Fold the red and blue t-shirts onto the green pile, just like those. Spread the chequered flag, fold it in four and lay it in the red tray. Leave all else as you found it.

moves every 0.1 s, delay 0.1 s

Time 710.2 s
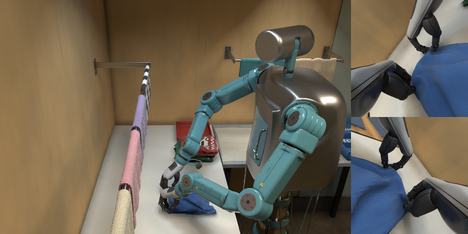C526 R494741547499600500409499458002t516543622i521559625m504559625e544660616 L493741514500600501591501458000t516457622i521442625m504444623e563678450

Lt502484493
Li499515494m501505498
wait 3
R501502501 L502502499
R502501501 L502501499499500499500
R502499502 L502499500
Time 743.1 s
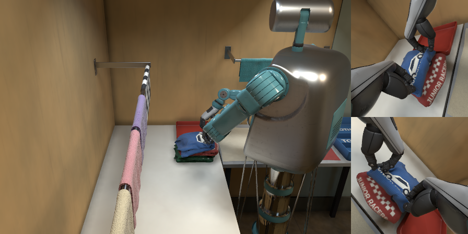C526 R547717647510599499402510482001t516542623i520559625m504558624e630656629 L547717614508600500587493451000t516456623i522442626m504446623e541652533

hold
L500501500
hold
L501500500
hold
hold
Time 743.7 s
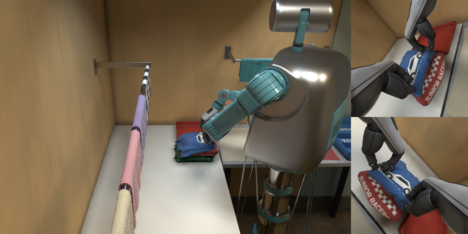C526 R547718647510599499402510482001t516542623i520559625m504558624e631656629 L547718614509600500587492451000t516456623i522442626m504446623e541652534

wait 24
R501500501500500498500 L501500500
R501500501501501497500t502516493i500486495m500494498 Lt502486494i498514495m500503499e497497502
R501500500501501497500t501510496i500490497m500496499 L502500499500500499500t501497498i499506497m500499500
R501500500501501497500t500499500i500497499m500501500 L502500499t500506501i499500499m500495501
R502500500500501496500t499491501i500503500m500503500 L502501499500499499500t500511502i500496500m500492502
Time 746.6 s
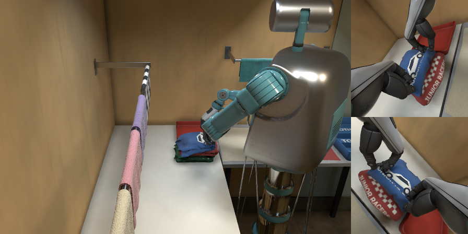C526 R548718647514599500402514483002t516541623i521558625m504558625e630656629 L548718613509600500587492451000t515458623i521442625m504446623e540651534

R502500500500501496500t499491501 L502500499t500510502i500497500
R502499500501501497500t500488502i501507501m500505501 L503500499500500499500t500511501i500493500m500493501
R503499500501502497500t500494501i501504501m500503501 L504499499500501499500t500504500i500498500m500498500
R504498500501503495500t500493500i500507500m500507500 L505498499500502499500t500506500i500494500m500494500
R503495499501503495500t500499500i500501500m500502500 L505496498500502499500t500501500i500498500m500498500
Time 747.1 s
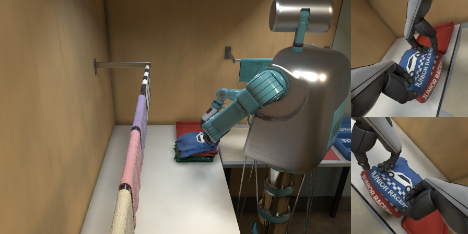C526 R549718647520598501403520486020t515529625i521564626m504564625e629655629 L550717613511599500587491451019t515471624i521436625m504437625e540651533

R501491498501504496500t500495500i500505500m500506500 L503492498500503500500t500505500i500494500m500494500
R500488497501504498500t500498500i500502500m500502500 L501488497501503501500t500502500i500498500m500498500
R499486497501504499500t500496500i500505500m500504500 L501485497501503502500t500505500i500495500m500495500
R499486497501504499500t500499500i500501500m500501500 L501485497500503503500t500502500i500498500m500498500
R498487497500503500500t500497500i500503500m500503500 L500486496500504503500t500503500i500497500m500497500
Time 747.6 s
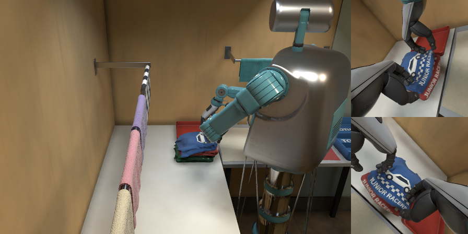C526 R550712646525597501403525493031t515524624i521570626m504570625e629655630 L551712612509600501584492447030t515476624i521430625m504430625e538651532

R496488497500502502500 L499487495500504502500t500503500m500498500e489495497
R495489497500502503500 L497487494500503502500t500502500
R495490497500502503500t500498500m500501500 L496488494500503502500t500502500i500499500m500499500
R494490498500502503500 L496489493501503502500
R492490498500502503500i500501500m500501500 L494489492501503502500i500499500m500499500
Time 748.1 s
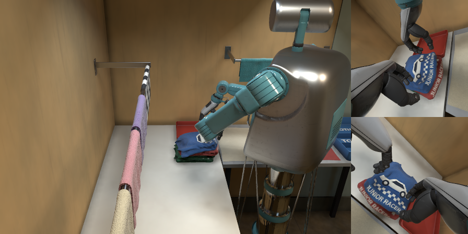C526 R547706644522598500402522497036t515522624i521572626m504572625e629655630 L550705609505600501581496441036t515479624i521428625m504428625e533649530

R490490497500501503500 L493490492500503502500
R490491497501501503500m500501500 L491490491500503502500t500501500i500499500m500499500
R489493498501502503500 L491490491500503502500
R488493498500502504500t501499500i500501500m500501500 L490491490500503503500m500499500
R487494498500501503500 L489492489501503502500
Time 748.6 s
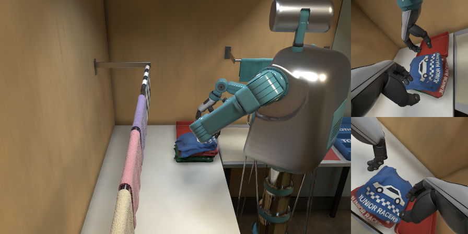C526 R542701643516599500401516501037t515521624i521573626m504573625e628655629 L545700604501600501578500437038t515480624i521427625m504427625e527648525

R487494498500501503500t500499500 L489493489501503502500t500501500i500499500
R488496498500501503500t500499500 L490494490500502502500
R490497499500501502500 L492496492500502502500
R493498499500501501500 L494497494e492495494
R495499499501501501500 L495498496
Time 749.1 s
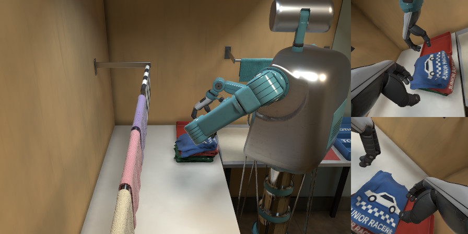C526 R536699643512599500401512502039t515520624i521574626m504574625e624655628 L540697599497600503575504434039t515480624i521426625m504426625e522646519

L497499498
hold
L500500500
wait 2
Rt504502500i500504500m500501500
Rt529516498i501523499m500512502
Rt549537485i503545491m500532502
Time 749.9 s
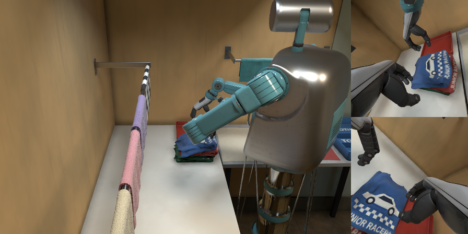C526 R535699642511599501401511503040t518521624i521577626m504575625e623655628 L539696598497600502575504434039t515480624i521426625m504426625e520645518

Rt547556468i504553480m500563488
Rt519563456i504544474m501562477
Rt492552461m501537481
Rt484530478
Rt490512490i501504495m500507493
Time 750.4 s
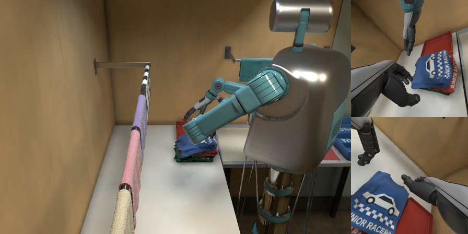C526 R535699642511599501401511503036t568592582i526639602m504645610e623655628 L539696598497600502575504434039t515480624i521426625m504426625e520645518

Rt495504498m500506494
R500501499500500501500t497501500m500505495
R500502497500500502500
R501505494500500503500t499500501m500501499
R501509492500501505500
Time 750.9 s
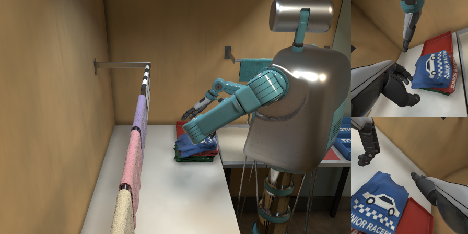C526 R535699642509600501401509503029t555604574i527643597m505653602e624655627 L539696598497600502575504434039t515480624i521426625m504426625e520645518

R501512489500501508500
R502515487500501509500
R502517486500501510500t501500500
R502519486500501511500
R501520487500500512500t499500500
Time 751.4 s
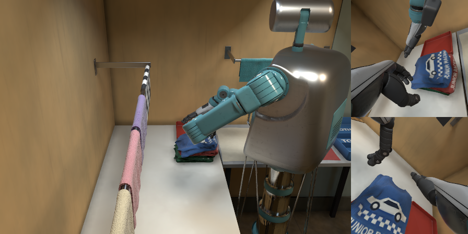C526 R535706636496600501400496505029t556604574i527643597m505653602e631660622 L539696598498600502575504434039t515480624i521426625m504426625e520645518

R501520489500500512500t497501501
R501521491500501512500
R501521492500501511500t496501500
R501521494501501511500t499500500
R500521496501501510500t502499500
